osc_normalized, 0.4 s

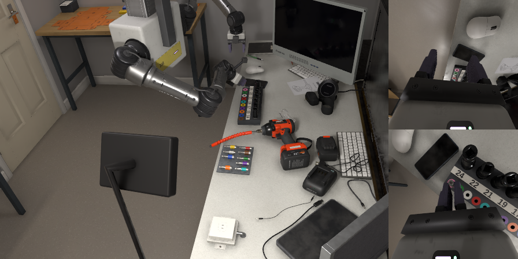R 311 295 92, 31 62 -72, 88 -47 -3, 9. L 199 490 170, 0 0 -100, 95 32 0, 64. Base. Camera 993 -1182 1091, -45 64 -62, 86 49 -12

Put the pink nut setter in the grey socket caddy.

[-0.023, 0.077, -0.117, 0.057, -0.068, 0.045, 1.00, 0.000, 0.000, 0.000, 0.000, 0.000, 0.000, -0.36, 0.000, 0.000, 0.000]
